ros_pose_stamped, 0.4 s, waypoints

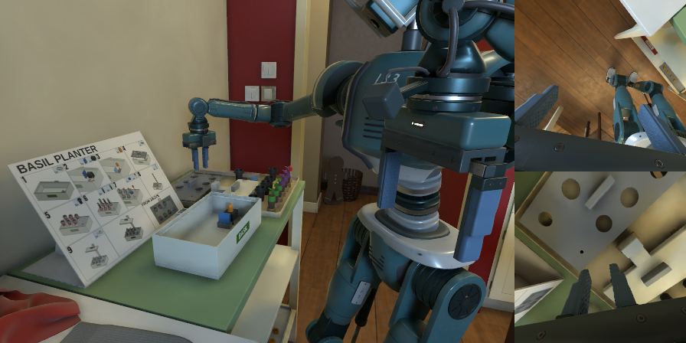R 433 -513 129, 1 0 -100, -88 -47 -1, 27. L 253 329 293, 0 -1 -100, 0 -100 1, 110. Base. Camera 507 589 447, -24 -92 -30, -97 25 0
right_pose: {position: {x: 0.4328, y: -0.5126, z: 0.1286}, orientation: {x: -0.859, y: 0.512, z: -0.001, w: 0.003}}
right_gripper: {position: 0.0269}
left_pose: {position: {x: 0.2529, y: 0.3295, z: 0.2930}, orientation: {x: 1.000, y: 0.000, z: -0.001, w: 0.005}}
left_gripper: {position: 0.1100}
base: {forward: 0.0000, left: 0.0000, turn_left: 0.000}

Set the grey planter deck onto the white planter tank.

right_pose: {position: {x: 0.4472, y: -0.5667, z: 0.1163}, orientation: {x: -0.722, y: 0.692, z: 0.001, w: 0.004}}
